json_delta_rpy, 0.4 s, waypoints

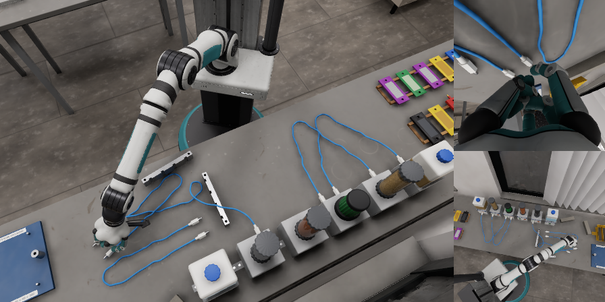R 856 -200 60, 43 -24 -87, 75 -43 50, 23, tips 0 25 107, 16 -5 147, -15 -19 79, 4 -8 125, -16 -5 146. Base. Camera 930 208 1097, -42 -9 -90, -21 98 0

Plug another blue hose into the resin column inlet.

{"arm": {"position": {"x": -0.3, "y": 2.3, "z": -11.1}, "rotation": {"roll": 0.0, "pitch": 0.1, "yaw": -0.5}, "grip": 0.19, "thumb": {"thumb_x": 0.0, "thumb_y": 3.3, "thumb_z": -7.1}, "index": {"index_x": -0.1, "index_y": -0.1, "index_z": 0.0}, "middle": {"middle_x": 2.6, "middle_y": 2.0, "middle_z": 14.5}, "ring": {"ring_x": 7.2, "ring_y": -8.3, "ring_z": -15.1}, "little": {"little_x": 0.6, "little_y": 0.5, "little_z": 0.5}}, "base": {"forward": 0.1, "left": 0.1, "turn_left": 0.0}}
